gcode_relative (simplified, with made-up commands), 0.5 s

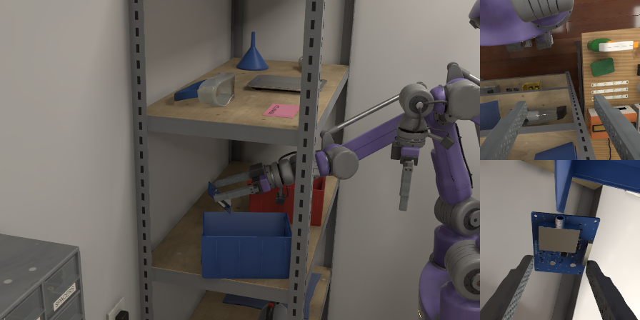R 626 154 198, 92 22 -31, -27 95 -15, 63. L 151 199 259, 0 0 -100, 0 100 0, 80. Camera 205 1534 796, 24 -91 -33, -96 -26 2

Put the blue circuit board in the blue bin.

T1 G91 G1 X-5.3 Y33.6 Z-50.5 A-8.2 B10.7 C2.2 S54.9
